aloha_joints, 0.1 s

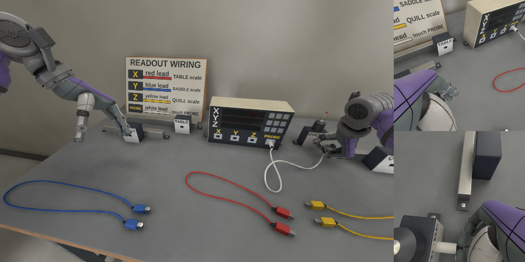R joints 114 50 -75 71 -112 83 -43, 669 -348 27, 47 42 -77, -20 -80 -56, 0, tips 16 36 105, 20 53 106, 7 44 64, -10 41 58. L joints 131 76 -76 101 116 -90 28, 436 287 176, -49 -36 -79, -87 25 42, 96, tips 15 12 123, 21 -106 124, 4 -106 125, -13 -107 122. Torso joints 301. Base. Camera 201 17 380, 80 15 -57, 19 -98 0
[2.292, 1.327, -1.332, 1.756, 2.018, -1.575, 0.495, 1.00, 0.015, 0.012, 0.123, 0.021, -0.106, 0.124, 0.004, -0.106, 0.125, -0.013, -0.107, 0.122, 1.987, 0.867, -1.311, 1.240, -1.953, 1.450, -0.756, 0.00, 0.016, 0.036, 0.105, 0.020, 0.053, 0.106, 0.007, 0.044, 0.064, -0.010, 0.041, 0.058, 0.301, 0.000, 0.000, 0.000]

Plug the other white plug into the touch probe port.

[2.289, 1.317, -1.335, 1.743, 2.015, -1.575, 0.491, 1.00, 0.015, 0.012, 0.123, 0.021, -0.106, 0.124, 0.004, -0.106, 0.125, -0.013, -0.107, 0.122, 1.997, 0.823, -1.310, 1.161, -1.957, 1.430, -0.793, 0.00, 0.019, 0.043, 0.102, 0.021, 0.045, 0.103, 0.007, 0.045, 0.063, -0.010, 0.041, 0.057, 0.301, 0.000, 0.000, 0.000]
